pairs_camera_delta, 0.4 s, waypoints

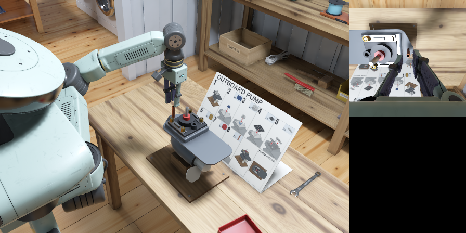R -4 -61 1220, 0 78 63, -61 -50 61, 24. Base. Camera 1008, 0 -78 -63

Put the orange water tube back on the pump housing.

position x=+0 y=+24 z=+20 rotation rx=+0.0 ry=-0.1 rz=+0.1 | base forward=+0 left=+0 turn_left=+0.0
